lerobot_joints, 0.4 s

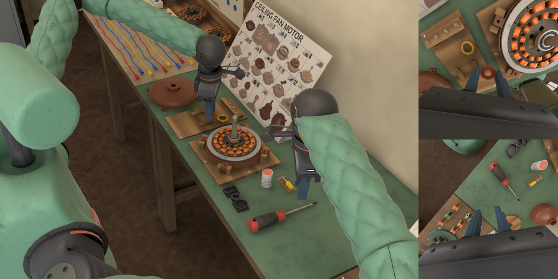R joints 120 54 -100 127 -67 91 -77, 574 -194 198, 0 0 -100, 52 86 0, 30. L joints 122 61 -117 128 102 -82 24, 598 276 81, 0 0 -100, -62 -78 0, 33. Torso joints 444. Camera 59 -757 963, 35 68 -65, 89 -46 -1
{"right_j1.pos": 120.1, "right_j2.pos": 53.8, "right_j3.pos": -99.8, "right_j4.pos": 126.6, "right_j5.pos": -67.5, "right_j6.pos": 91.3, "right_j7.pos": -77.5, "right_grip.pos": 27, "left_j1.pos": 121.5, "left_j2.pos": 60.7, "left_j3.pos": -116.5, "left_j4.pos": 127.6, "left_j5.pos": 102.2, "left_j6.pos": -82.3, "left_j7.pos": 24.0, "left_grip.pos": 30, "t1.pos": 444.2}

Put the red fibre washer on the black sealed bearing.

{"right_j1.pos": 120.1, "right_j2.pos": 53.9, "right_j3.pos": -99.8, "right_j4.pos": 126.6, "right_j5.pos": -67.5, "right_j6.pos": 91.3, "right_j7.pos": -77.5, "right_grip.pos": 27, "left_j1.pos": 124.6, "left_j2.pos": 53.1, "left_j3.pos": -111.6, "left_j4.pos": 124.8, "left_j5.pos": 109.9, "left_j6.pos": -84.8, "left_j7.pos": 15.3, "left_grip.pos": 29, "t1.pos": 444.4}
